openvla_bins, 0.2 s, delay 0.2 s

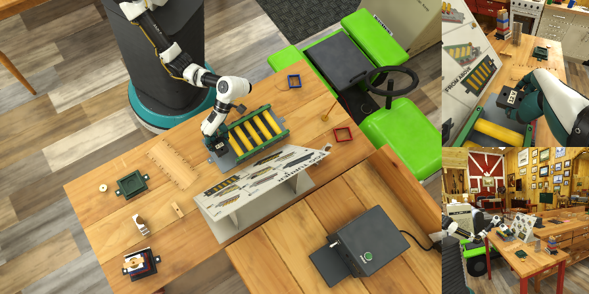R -8 -6 1322, 23 71 67, -85 48 -21, 24, tips 15 20 124, 15 73 125, 6 45 63, -10 42 56, -22 42 51. Base. Camera 1315, 3 -36 -93

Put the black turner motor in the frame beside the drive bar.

127 132 138 128 129 128 23 128 128 128 128 128 128 128 128 128 128 128 128 128 128 128 128 128 128
